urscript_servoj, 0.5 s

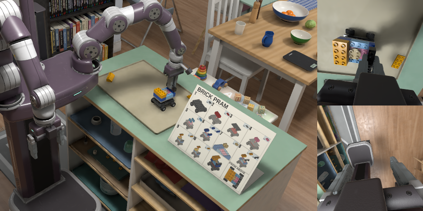R joints 1 -3 31 115 -2 37 0, 348 -219 267, 0 0 -100, 0 -100 0, 94. L joints 70 50 15 85 0 31 104, 211 587 114, -1 0 -100, 11 99 0, 15. Torso joints 781. Base. Camera 1258 -732 1283, -51 60 -61, 70 70 11
servoj([0.0258, -0.0499, 0.5337, 2.0146, -0.0275, 0.6392, -0.0038]) # right
rq_move(0) # right
servoj([1.2223, 0.8738, 0.2666, 1.4804, -0.0025, 0.5420, 1.8146]) # left
rq_move(215) # left
set_torso([0.781])
set_base([0.000, 0.000, 0.0000])

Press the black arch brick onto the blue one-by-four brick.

servoj([1.2245, 0.8864, 0.2708, 1.4740, -0.0027, 0.5314, 1.8112]) # left
rq_move(254) # left
set_base([0.000, 0.000, -0.0001])
